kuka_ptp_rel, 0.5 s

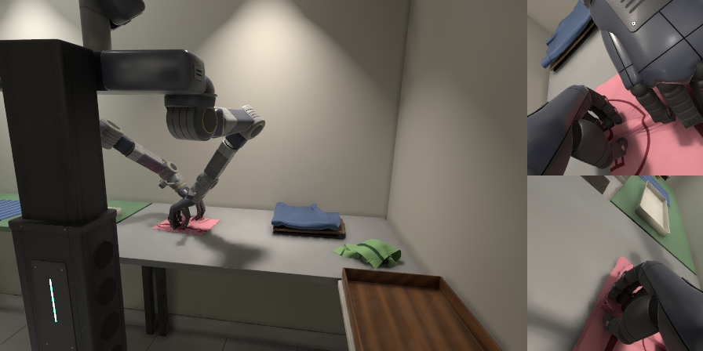R joints 14 85 -140 77 -9 17 86, 435 1 795, 0 3 -100, 4 100 3, 21, tips 15 31 123, 21 66 125, 4 69 125, -13 64 122, -28 66 109. L joints 5 75 -127 37 -20 47 87, 554 -7 794, 0 -2 -100, 3 100 -2, 21, tips 15 -31 123, 21 -66 125, 4 -68 125, -13 -63 121, -28 -65 110. Torso joints 621. Base. Camera -645 -504 1259, 97 14 -21, 15 -99 2

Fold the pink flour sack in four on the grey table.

R: PTP_REL {A1 -0.08, A2 0.13, A3 0.00, A4 0.06, A5 0.05, A6 0.00, A7 0.10}
R: GRIP(40.2)
R: SET_thumb({thumb_x 0.6, thumb_y -8.6, thumb_z 0.6})
R: SET_index({index_x -0.1, index_y 7.2, index_z 0.7})
R: SET_middle({middle_x 0.0, middle_y 4.0, middle_z -0.1})
R: SET_ring({ring_x -0.5, ring_y 8.6, ring_z 0.0})
R: SET_little({little_x -0.1, little_y 8.6, little_z 0.0})
L: PTP_REL {A1 0.09, A2 0.11, A3 -0.02, A4 0.10, A5 -0.01, A6 0.05, A7 0.03}
L: GRIP(39.9)
L: SET_thumb({thumb_x -0.2, thumb_y 8.6, thumb_z 0.9})
L: SET_index({index_x 1.0, index_y -6.9, index_z 0.2})
L: SET_middle({middle_x 0.3, middle_y -5.1, middle_z 1.1})
L: SET_ring({ring_x 0.0, ring_y -10.0, ring_z 0.2})
L: SET_little({little_x 0.9, little_y -10.0, little_z 0.0})
